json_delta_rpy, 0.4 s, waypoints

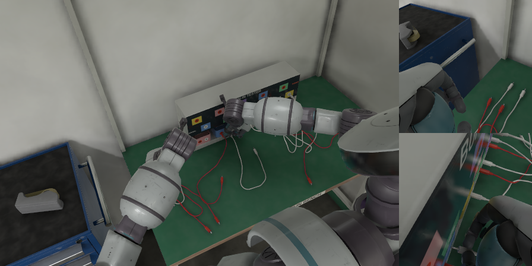R 799 -97 41, 31 38 -87, -3 -91 -41, 0, tips 23 46 132, 29 69 135, 9 56 79. L 635 249 215, 17 -29 -94, -49 -85 18, 7, tips 24 -39 133, 26 -78 136, 9 -54 93. Base. Camera -124 405 1190, 64 -25 -73, -43 -90 -8

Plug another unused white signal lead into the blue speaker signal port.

{"right": {"position": {"x": -2.7, "y": -0.9, "z": 0.0}, "rotation": {"roll": -0.1, "pitch": 0.6, "yaw": 0.7}, "thumb": {"thumb_x": 4.7, "thumb_y": 15.1, "thumb_z": -7.2}, "index": {"index_x": 2.0, "index_y": -16.1, "index_z": -8.9}, "middle": {"middle_x": 0.0, "middle_y": 0.0, "middle_z": -0.4}}, "left": {"position": {"x": 0.7, "y": -0.3, "z": -2.1}, "rotation": {"roll": 0.0, "pitch": 0.1, "yaw": 0.0}, "thumb": {"thumb_x": -0.3, "thumb_y": 0.5, "thumb_z": 0.0}, "index": {"index_x": -0.3, "index_y": 0.5, "index_z": -0.1}, "middle": {"middle_x": 0.0, "middle_y": -0.2, "middle_z": -0.4}}, "base": {"forward": 0.2, "left": 0.0, "turn_left": 0.0}}
